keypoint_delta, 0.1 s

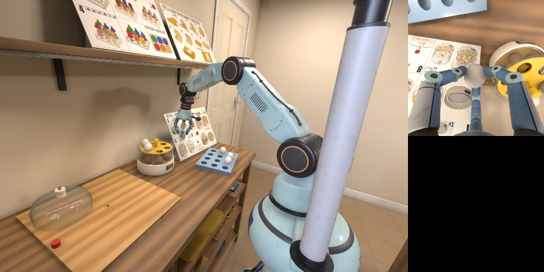R -98 360 1027, -9 99 7, -84 -4 -55, 35, tips 0 -28 146, 20 12 146, -22 13 146. Base. Camera 540, 3 34 94, 100 -8 0

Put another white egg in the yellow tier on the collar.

R450492482487500491511501509t500510497i487493494m513493495 B500500500
